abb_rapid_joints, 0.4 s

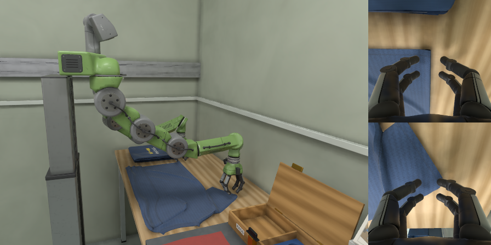R joints -2 46 1 48 141 116 142, 657 -182 46, 0 0 -100, 100 2 0, 30, tips 18 -23 146, 18 23 146, -18 22 146, -18 -22 146. L joints 14 13 29 64 130 134 -62, 549 312 46, 0 0 -100, 100 2 0, 41, tips 19 29 147, 18 -29 146, -18 -29 146, -18 29 147. Torso joints 731. Base. Camera 38 -1196 650, 32 92 -22, 94 -33 2
T_ROB_R: MoveAbsJ [-1.6,46.0,0.8,47.8,141.0,116.3,141.7], vmax, fine, tool0;
T_ROB_R: g_MoveTo 30.0;
T_ROB_R: Set_thumb [18.3,-23.4,146.3];
T_ROB_R: Set_index [18.4,22.6,146.1];
T_ROB_R: Set_middle [-18.4,22.3,146.2];
T_ROB_R: Set_ring [-18.4,-21.6,146.5];
T_ROB_L: MoveAbsJ [13.8,12.9,28.8,64.0,130.3,133.9,-62.2], vmax, fine, tool0;
T_ROB_L: g_MoveTo 41.4;
T_ROB_L: Set_thumb [18.6,28.7,146.6];
T_ROB_L: Set_index [18.4,-28.7,146.4];
T_ROB_L: Set_middle [-18.4,-29.1,146.5];
T_ROB_L: Set_ring [-18.4,28.9,146.8];
Set_torso [730.7];
Set_base [0.0,0.0,0.0];

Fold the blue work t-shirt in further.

T_ROB_R: MoveAbsJ [-1.9,48.6,-1.9,44.2,144.2,110.3,145.2], vmax, fine, tool0;
T_ROB_R: g_MoveTo 30.2;
T_ROB_R: Set_thumb [18.3,-23.2,146.5];
T_ROB_R: Set_index [18.4,22.4,146.2];
T_ROB_R: Set_middle [-18.4,23.3,146.2];
T_ROB_R: Set_ring [-18.4,-22.6,146.5];
T_ROB_L: MoveAbsJ [13.8,12.8,26.7,64.6,132.5,130.3,-59.4], vmax, fine, tool0;
T_ROB_L: g_MoveTo 41.5;
T_ROB_L: Set_thumb [18.6,28.8,146.6];
T_ROB_L: Set_middle [-18.4,-29.2,146.4];
T_ROB_L: Set_ring [-18.4,29.0,146.8];
